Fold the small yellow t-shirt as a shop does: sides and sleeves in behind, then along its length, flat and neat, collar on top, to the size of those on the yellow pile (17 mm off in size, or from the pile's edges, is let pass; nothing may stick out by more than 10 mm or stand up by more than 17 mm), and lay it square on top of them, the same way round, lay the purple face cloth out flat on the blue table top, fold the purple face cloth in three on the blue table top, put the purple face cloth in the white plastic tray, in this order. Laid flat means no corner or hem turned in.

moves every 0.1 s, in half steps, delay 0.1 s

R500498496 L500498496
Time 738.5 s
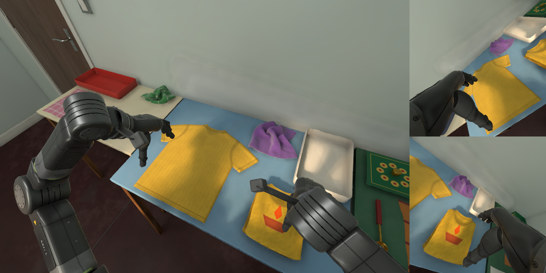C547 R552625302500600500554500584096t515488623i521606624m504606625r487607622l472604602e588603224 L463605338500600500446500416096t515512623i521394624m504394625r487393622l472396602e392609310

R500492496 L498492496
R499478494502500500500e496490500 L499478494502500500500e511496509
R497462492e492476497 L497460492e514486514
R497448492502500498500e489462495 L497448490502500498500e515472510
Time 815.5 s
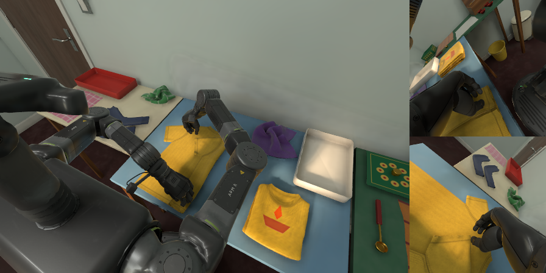C547 R483662407510599495415511551019t515530625i521564625m504564625r487564622l472566609e531617327 L469668330500600500414500551022t515471624i521434625m503434625r487436621l472435609e388621393

R536480454503502506500 L462468550
R531482455503500506500 L454472565i500502500m500501500
R525486455503500506500 L449478573
R519486456503500506500 L449482577
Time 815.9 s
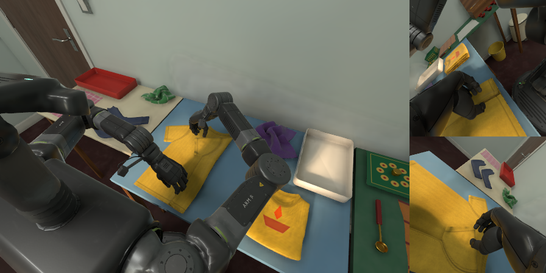C547 R490658398505600498415505552024t515528625i521566625m504566626r487567622l472568609e541619317 L461661341500600500414500551025t515473624i521433625m504433625r487433621l472432609e372615393

R509490459503500506500 L451488579
R498494464501500506500 L455492577
R486498464 L459496578
R476498461 L461500578
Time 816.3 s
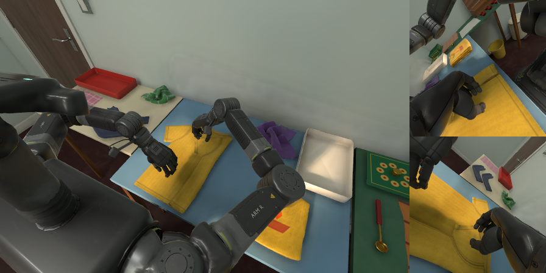C547 R491656390500600500415500552024t515528625i521566625m504566626r487567622l472568609e546621311 L452659356500600500414500551025t515473624i521434625m504433625r487433621l472432609e356612389

R469500452e514500480 L460500582e454486483
R466500448e517498478 L462500584
R462498443 L464498586
R461500439 L466498587
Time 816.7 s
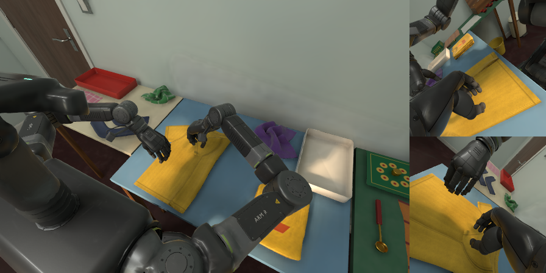C547 R485657381500600500415500552024t515528625i521566625m504566626r487567622l472568609e550621307 L444659373500600500414500551025t515473624i521434625m504433625r487433621l472432609e347610385

R457500437 L470498587
R457502437 L474498584
R457502437 L481498578
R457502437 L487498573
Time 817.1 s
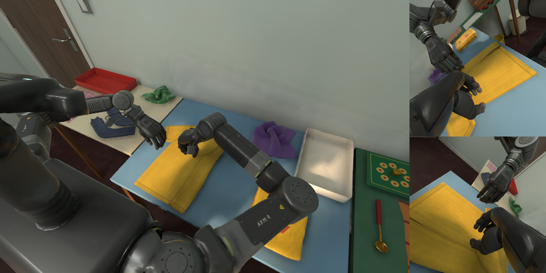C547 R477657369500600500415500552024t515528625i521566625m504566626r487567622l472568609e551622303 L438659391500600500414500551025t515473624i521434625m504433625r487433621l472432609e345610384

R459500441 L496498566
R458502447 L503498561
R451502452 L511498558
R440504459 L516500554e538496519
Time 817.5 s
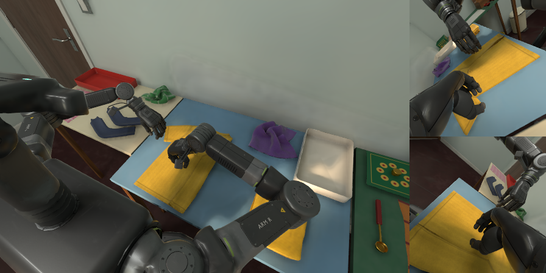C547 R468658358500600500415500552024t515528625i521566625m504566626r487567622l472568609e551624303 L437659405500600500414500551025t515473624i521434625m504433625r487433621l472432609e350611387

R428506465 L520504553
R415508472 L522506555
R404510479e444514562 L524508553
R399512484 L522510551
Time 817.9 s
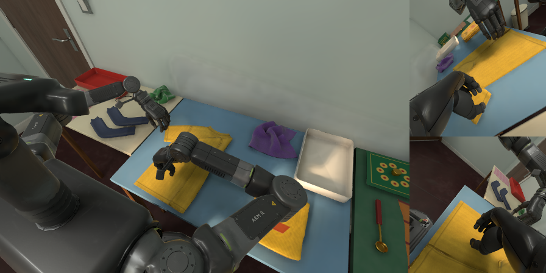C547 R453660351500600499415501552024t515528625i521566625m504566626r487567622l472568609e543627312 L441661416500600499414500551025t515473624i521434625m504433625r487433621l472432609e359612390

R403514489 L521512547
R404518493 L519514543
R416518498 L516516534
R427524502 L511520527
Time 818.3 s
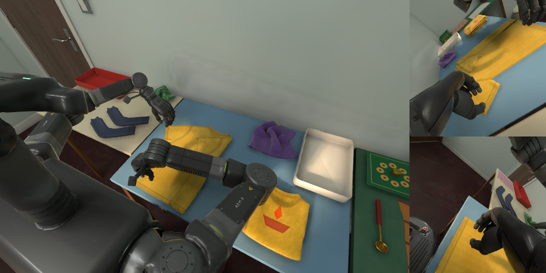C547 R433663350501600499415501552024t515528625i521566625m504566626r487567622l472568609e527631324 L445664426500600499414500551025t515473624i521434625m504433625r487433621l472432609e369613393

R445538506 L506536519
R461548508 L503546512
R479536504 L499536506
R492514499
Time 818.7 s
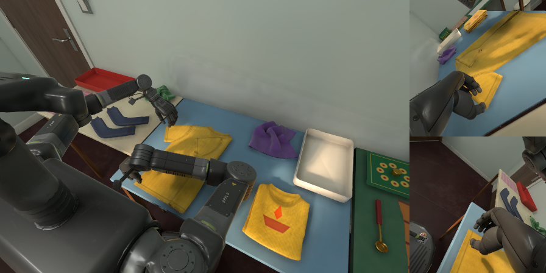C547 R422671351501600499415501552024t515528625i521566625m504566626r487567622l472568609e519637326 L446672430500600500414500551025t515473624i521434625m504433625r487433621l472432609e373617393

L500498498
hold
hold
R502502500 L502502498
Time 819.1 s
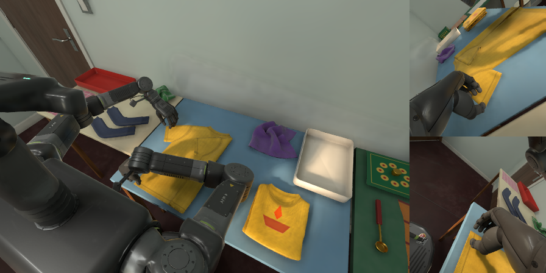C547 R422672351500600500415500552024t515528625i521566625m504566626r487567622l472568609e519637326 L446672430500600500414500551025t515473624i521434625m504433625r487433621l472432609e373617393

R502510502 L504510500
R502516502 L506514501
R502516502 L506514501
R502514500 L504510498
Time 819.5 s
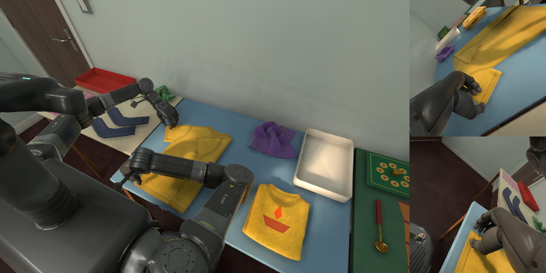C547 R422674352500600499415500552024t515528625i521566625m504566626r487567622l472568609e519638325 L446675431500600500414500551025t515473624i521434625m504433625r487433621l472432609e374618392

R500510498 L502508498r500501500l500501500
R500506498 L500506498t501494499i499503499m500501500r500505500l500505500
R500508498 L500506498t501489498i499505499m500502500
R500506498 Lt501487497i499506499m500503499
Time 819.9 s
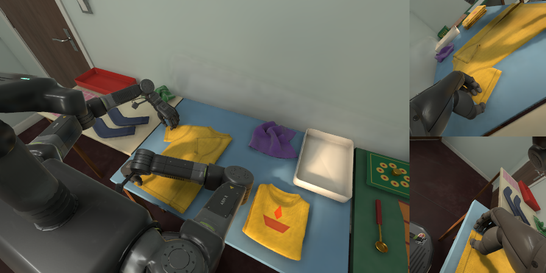C547 R422676352500600500415500552024t515527624i521566625m504566626r487567622l472568609e519639325 L447676431500600500414500551020t515471623i521436625m504434625r487436622l472434609e375619392

L498506498r500502500l501502500
R502504498 Lt500498500i500502500r500502500l500502500
Lt500504502i501500501m500500501r500503500l500502500
Lt499505502i501499501l500502500
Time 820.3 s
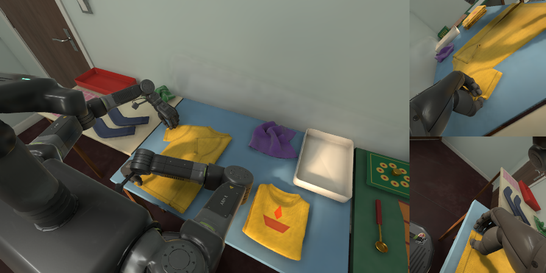C547 R422676352500600499415501552024t515527624i521566625m504566626r487567622l472568609e519639325 L447676431500600500414500551007t516461622i520441624m504437624r487440622l472438609e375619392

Lt499505501m500500501r500502500l500502500
Lm500501501r500502500l500502500
Lt500503501
Li500498501
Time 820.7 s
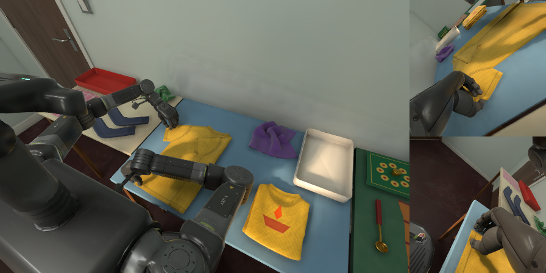C547 R422676352500600499415501552024t515527624i521566625m504566626r487567622l472568609e519639325 L447676431501600500414501551013t515467623i521441624m504439624r487443622l472440609e375619392

Rt500504500i500497500m500497500r500496500l501497500 L498506498t500498500i500500501
R502504496t500506500i500495500m500494500r500494500l501495500 L500506496t501485495i499506498m500504499l500501500
R507504495t500506500i500495500r500494500 L505506493t503472488i499514495m500508497r500501500
R507504495t500506500i500495500m500494500r500494500l500496500 L507506493t505466482i499518492m500510496l500502500
R507504495t500505500i500495500m500494500r500494500l500496500 L509504491t504472485
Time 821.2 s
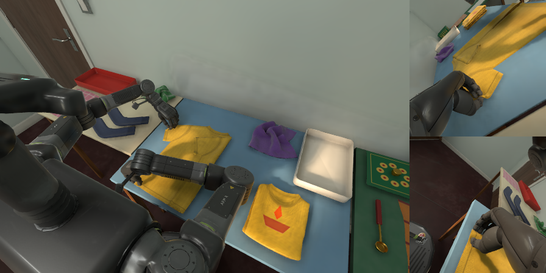C547 R423676352500600499415501552014t515532625i521561625m504561626r487561622l473564609e520639325 L448676430500600500414500551000t516457621i520444623m504444623r487443621l472441609e375619392

R507504493t500505500i500495500m500494500r500494500l500496500 L511504491i499518492m500505498r500502500l501502500
R509504493t500506500i500494500m500494500r500494500l500496500 L511506489t505472484i500519492m500505499r500503500l501502500
R509504495t501505500i500494500m500494500r500494500l500496500 L511506491i502520492l500502500
R507504495t501505500i500494500m500494500r500494499l500496500 L509506491t507471484m501506498r500502500l500502500
